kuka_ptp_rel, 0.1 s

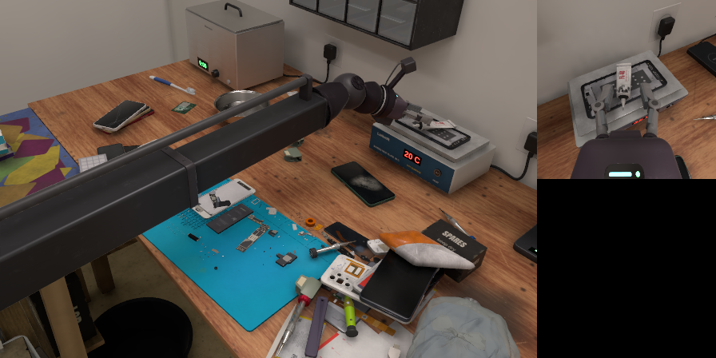R joints -6 296 291 -51 -37 -123, 1275 41 138, 85 -37 -38, -41 -91 -1, 38. Torso joints 472. Camera 420 -499 661, 50 63 -59, 79 -62 1

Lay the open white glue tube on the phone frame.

PTP_REL {A1 -0.23, A2 -9.6, A3 -9.6, A4 -4.37, A5 0.91, A6 3.43}
SET_torso({t1 2.3})
